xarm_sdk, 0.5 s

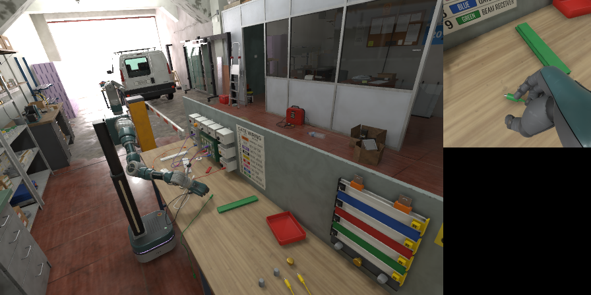R 376 -689 929, 38 46 -80, 62 -77 -16, 17, tips 14 25 124, 15 70 126, 6 43 74, -10 40 66, -22 39 60. Base. Camera 12 -1770 1763, 39 81 -44, 87 -48 -11
arm.set_servo_cartesian([376.4, -689.4, 929.1, -169.0, -35.3, 32.3])
arm.set_gripper_position(150)
arm.move_thumb(14.4, 24.5, 124.5)
arm.move_index(15.3, 69.6, 125.6)
arm.move_middle(5.8, 43.4, 74.1)
arm.move_ring(-10.1, 40.2, 65.9)
arm.move_little(-21.6, 39.3, 59.7)
base.move(0.0, 0.0, 0.0)

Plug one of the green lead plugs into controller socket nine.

arm.set_servo_cartesian([376.5, -733.6, 924.7, -177.2, -35.9, 35.4])
arm.set_gripper_position(147)
arm.move_thumb(14.5, 24.6, 124.5)
arm.move_index(15.1, 68.5, 125.0)
arm.move_middle(5.7, 43.6, 74.4)
arm.move_ring(-10.4, 40.4, 65.1)
arm.move_little(-21.4, 39.4, 59.7)
base.move(0.0, -0.2, 0.0)
